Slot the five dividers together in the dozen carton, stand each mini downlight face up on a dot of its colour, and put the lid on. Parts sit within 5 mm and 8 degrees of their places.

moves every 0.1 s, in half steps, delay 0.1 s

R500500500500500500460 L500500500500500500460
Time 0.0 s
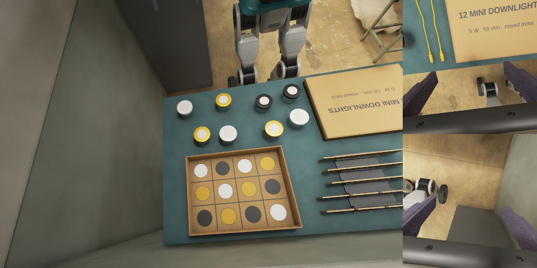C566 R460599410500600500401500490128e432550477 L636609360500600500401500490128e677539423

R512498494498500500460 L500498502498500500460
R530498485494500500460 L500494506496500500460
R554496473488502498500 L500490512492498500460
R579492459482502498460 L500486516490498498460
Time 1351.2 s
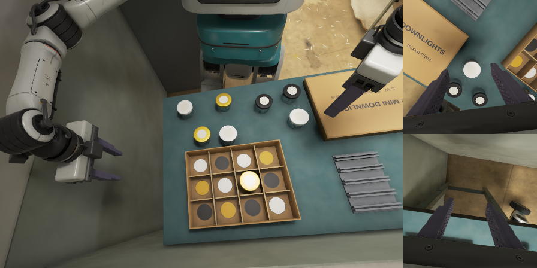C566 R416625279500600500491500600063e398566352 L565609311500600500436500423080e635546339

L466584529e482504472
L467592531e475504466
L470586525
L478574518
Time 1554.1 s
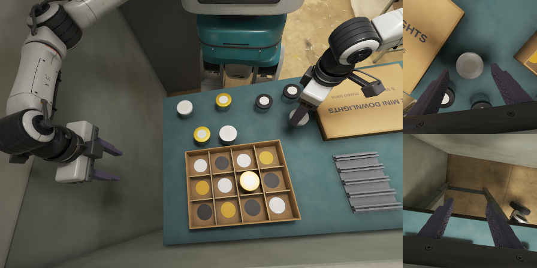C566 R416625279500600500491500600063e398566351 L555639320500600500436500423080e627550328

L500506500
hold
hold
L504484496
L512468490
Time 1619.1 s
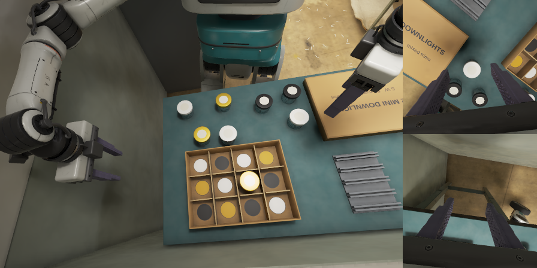C566 R416625279500600500491500600063e398566352 L565609311500600500436500423080e635547340

L466584529500500500500
L466592529e471508462
L470586525e473508464
L478574518e475512468
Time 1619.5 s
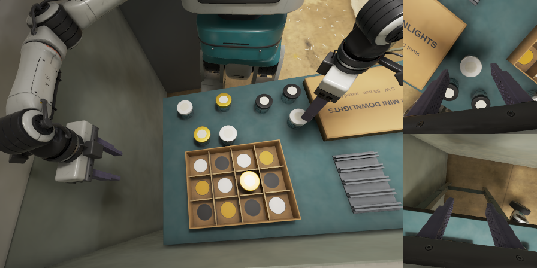C566 R416625279500600500491500600063e398566352 L558627317501600500436501423080e630548333

L488556510
L496538504
L498520502
hold
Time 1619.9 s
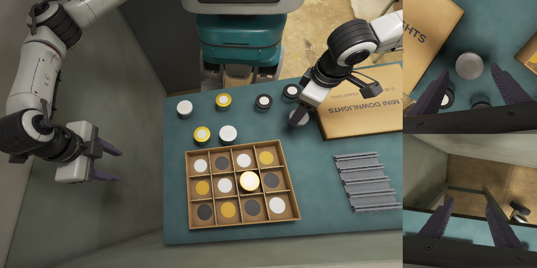C566 R416625279500600500491500600063e398566351 L555640320500600500436500423080e626551327

hold
hold
L506484494
L512466490
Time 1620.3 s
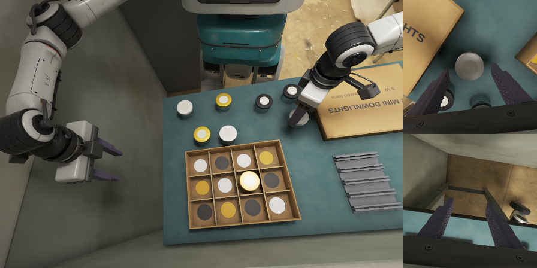C566 R416625279500600500491500600063e398566352 L555641320500600500436500423080e626551327

L518446486
L522430482
L528414476
L532406473e521482536
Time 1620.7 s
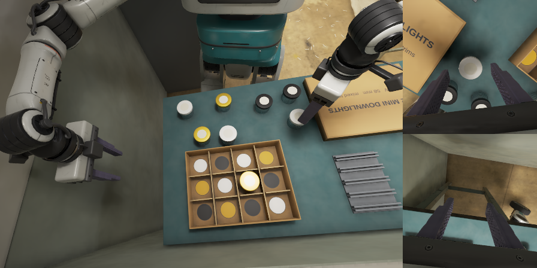C566 R416625279500600500491500600063e398566352 L559627316500600500436500423080e631550333

L530412475e514482528
L526426480e508486520
L520446486
L512464490
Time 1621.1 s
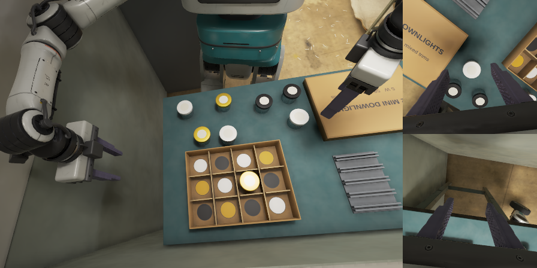C566 R416625279500600500491500600063e398566352 L565609311499600500436499423080e635547340

L506482494
hold
hold
hold
L494516506
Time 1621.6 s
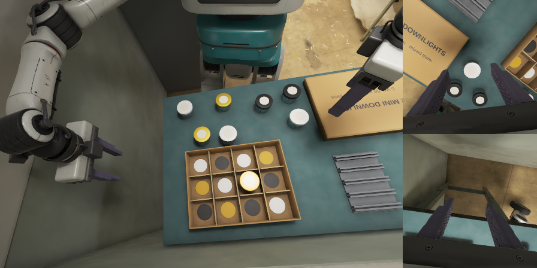C566 R416625279500600500491500600063e398566352 L566606310500600500436500423080e635546340

L486532512
L478552516
L470570523
L466586529
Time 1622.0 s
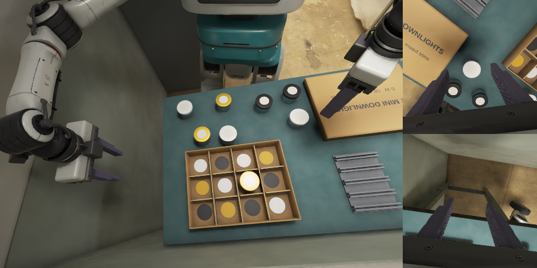C566 R416625279500600500491500600063e398566351 L564612312500600500436500423080e634547338

L465592531e475504464
L470586525e473504464
L478574516
L488556510
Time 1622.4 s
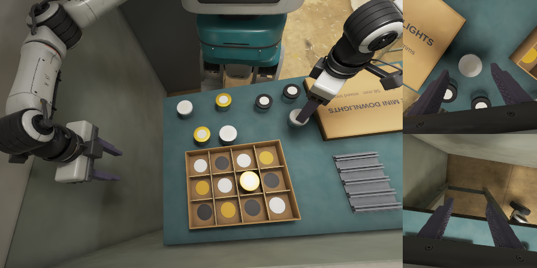C566 R416625279500600500491500600063e398566351 L557632318501600500436501423080e628548331

L496538506
L498520502
hold
hold
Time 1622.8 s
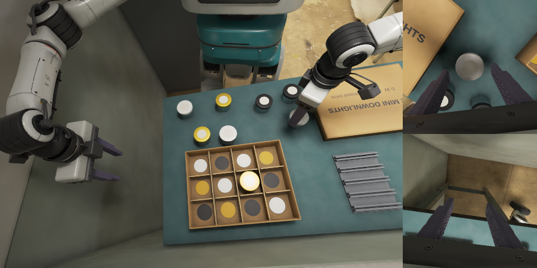C566 R416625279500600500491500600063e398566351 L555641320500600500436500423080e626551327

hold
hold
L506484494
L512466490
L518446486
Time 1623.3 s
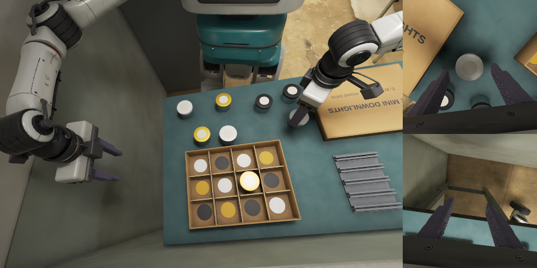C566 R416625279500600500491500600063e398566352 L556638319500600500436500423080e627551328

L522430482
L528414476e523482538
L532406473e521482536
L530412475e514486528
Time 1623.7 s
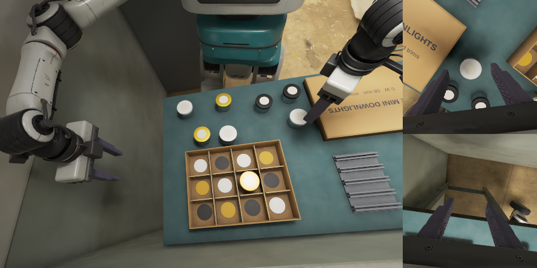C566 R416625279500600500491500600063e398566352 L561622314500600500436500423080e632548335

L526426480
L520446484
L512464490
L506482496
